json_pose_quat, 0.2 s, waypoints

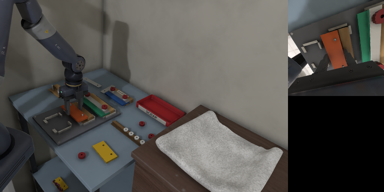R 359 -166 50, -6 4 -100, 83 -55 -7, 50. Camera -380 -543 652, 84 9 -53, 17 -98 10
{"arm": {"position": [0.359, -0.166, 0.050], "rotation": [0.030, -0.881, -0.472, 0.019], "gripper": 0.050}}

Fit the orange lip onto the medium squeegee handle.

{"arm": {"position": [0.360, -0.166, 0.049], "rotation": [0.030, -0.883, -0.469, 0.019], "gripper": 0.063}}
